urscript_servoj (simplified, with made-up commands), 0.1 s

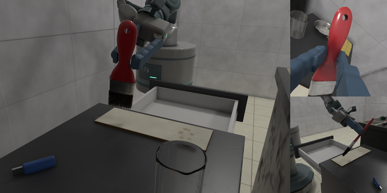R joints -31 44 92 48 -26 124, 770 343 203, 88 15 -44, 31 -90 32, 27. Torso joints 19. Camera 1120 661 293, -76 -54 -36, -59 81 3
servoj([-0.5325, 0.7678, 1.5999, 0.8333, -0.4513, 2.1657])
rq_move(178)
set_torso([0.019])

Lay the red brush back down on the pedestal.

servoj([-0.4792, 0.8027, 1.4874, 0.6307, -0.1823, 2.1259])
rq_move(221)
